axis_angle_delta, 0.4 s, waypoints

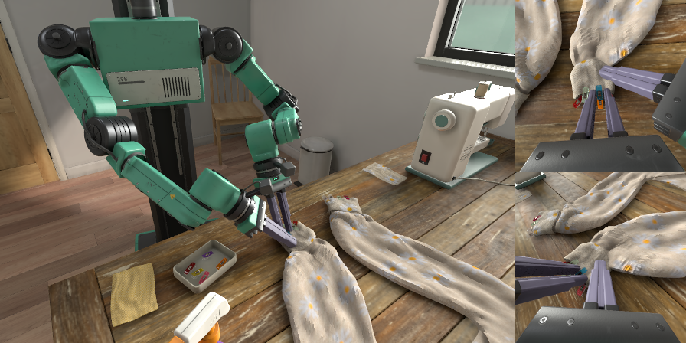R 493 240 20, 19 72 -66, 89 -42 -19, 0. L 449 243 22, 40 14 -91, 31 -95 -1, 15. Camera 963 2 505, -82 27 -50, 31 95 0

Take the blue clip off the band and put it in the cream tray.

right position: 0.0 0.0 -0.3; rotation: -0.88 0.47 -0.11 0.4
left position: 0.0 0.1 0.0; rotation: -0.25 0.97 -0.03 0.1; gripper: 0.6
